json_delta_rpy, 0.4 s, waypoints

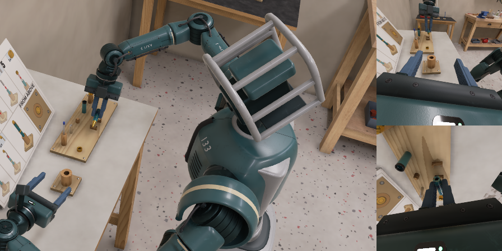R 498 -223 949, 5 31 -95, -99 -12 -9, 14. L 478 139 1003, -13 -98 -16, -98 16 -13, 71. Base. Camera 112 881 2048, 6 -73 -68, -95 -24 18

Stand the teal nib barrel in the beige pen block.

{"right": {"position": {"x": -9.4, "y": 62.7, "z": 37.5}, "rotation": {"roll": -19.4, "pitch": -11.5, "yaw": 16.5}, "grip": 0.00}, "left": {"position": {"x": 4.0, "y": -7.7, "z": -17.6}, "rotation": {"roll": -2.5, "pitch": 2.2, "yaw": 2.2}, "grip": 0.30}, "base": {"forward": -0.1, "left": -0.1, "turn_left": 0.0}}
